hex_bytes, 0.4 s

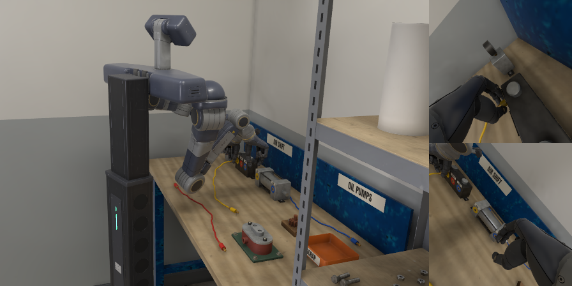R 182 567 1680, 0 100 0, 76 0 65, 26, tips 15 27 124, 24 68 125, 7 68 125, -10 40 66, -21 39 60. L 118 692 2089, 0 100 0, 34 0 -94, 7, tips 14 -35 124, 24 -58 126, 6 -55 125, -10 -41 58, -21 -40 53. Base. Camera 745, 1 28 96, 100 -3 0

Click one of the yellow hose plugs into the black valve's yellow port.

8007FC7FD800800800BBA8008008008008008008008008008008008008008008007DD7EB7FE800800800FFF8067F48018008008007FA80D7F87F57EE7E87FC7F57E9800800800
